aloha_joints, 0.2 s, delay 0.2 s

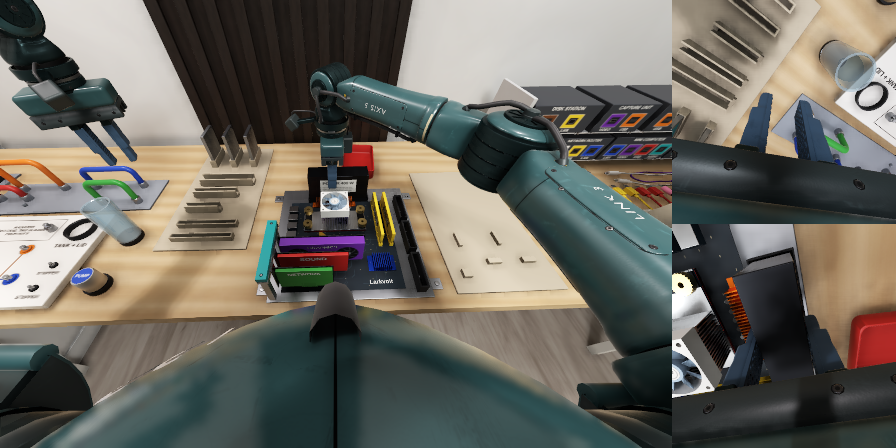R joints 87 1 -85 53 -95 92 -40, 562 9 71, 0 0 -100, 100 3 0, 40. L joints 119 61 -112 81 103 -96 43, 488 418 181, 0 0 -100, -42 91 0, 24. Torso joints 285. Base. Head 0 50. Camera 107 0 429, 64 0 -77, 0 -100 0
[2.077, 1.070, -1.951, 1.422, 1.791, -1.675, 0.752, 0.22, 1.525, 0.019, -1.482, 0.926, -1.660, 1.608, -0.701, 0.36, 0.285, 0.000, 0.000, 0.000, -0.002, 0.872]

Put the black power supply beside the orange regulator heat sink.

[2.078, 1.072, -1.951, 1.425, 1.790, -1.675, 0.753, 0.22, 1.525, 0.018, -1.484, 0.927, -1.661, 1.608, -0.699, 0.27, 0.286, 0.000, 0.000, 0.000, -0.002, 0.872]
